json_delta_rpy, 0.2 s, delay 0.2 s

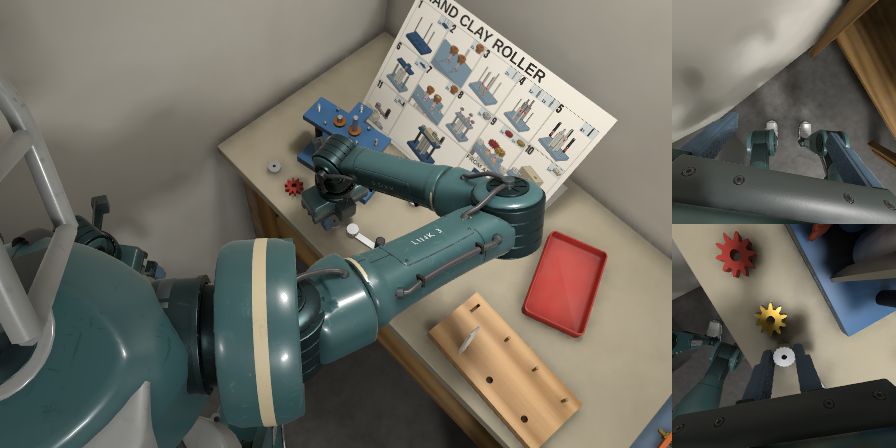R 372 -318 29, 0 0 -100, 47 -88 0, 26. L 295 62 22, 17 -3 -98, -21 -98 -1, 110. Base. Camera -110 -255 981, 44 -6 -89, -8 -100 3

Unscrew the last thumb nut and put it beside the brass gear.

{"right": {"position": {"x": 0.3, "y": -0.9, "z": -2.5}, "grip": 0.21}}
